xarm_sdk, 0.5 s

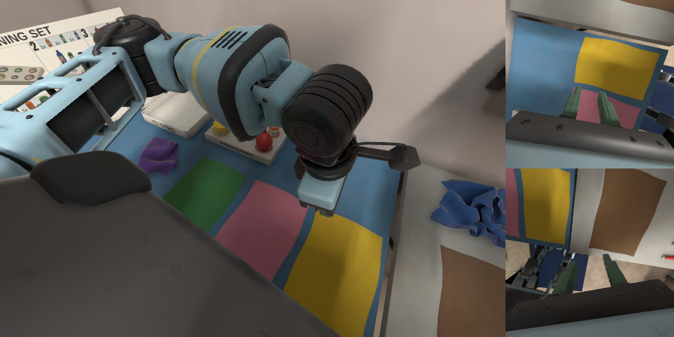R 338 -213 209, 1 0 -100, 51 -86 0, 48. L 425 49 143, 21 -21 -96, -97 -15 -18, 31. Base. Head 36 52. Camera 188 44 485, 50 36 -79, 59 -81 0
right.set_servo_cartesian([338.0, -212.7, 209.2, 179.7, -0.7, 30.8])
right.set_gripper_position(371)
left.set_servo_cartesian([425.3, 49.1, 142.7, -169.4, -13.7, -83.8])
left.set_gripper_position(239)
base.move(0.0, 0.0, 0.0)
head.move(36.0, 52.0)

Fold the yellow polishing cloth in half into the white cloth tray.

right.set_servo_cartesian([350.0, -191.3, 188.1, 179.7, -0.5, 48.5])
right.set_gripper_position(348)
left.set_servo_cartesian([411.0, 48.8, 124.8, -175.1, -7.1, -82.7])
head.move(35.9, 52.0)
